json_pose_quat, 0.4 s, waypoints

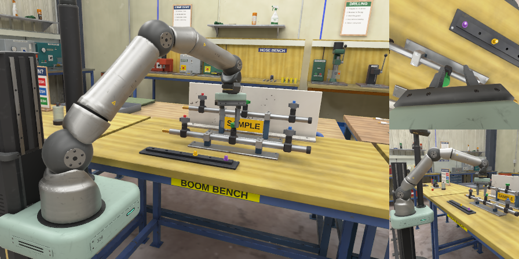R 326 523 117, 5 -9 -99, -86 -52 0, 46. Base. Camera 559 -529 372, -32 91 -25, 94 34 4
{"arm": {"position": [0.326, 0.523, 0.117], "rotation": [0.026, 0.870, -0.490, 0.046], "gripper": 0.046}, "base": [0.000, 0.000, 0.000]}

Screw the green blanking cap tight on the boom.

{"arm": {"position": [0.288, 0.540, 0.117], "rotation": [0.028, 0.870, -0.490, 0.046], "gripper": 0.045}}
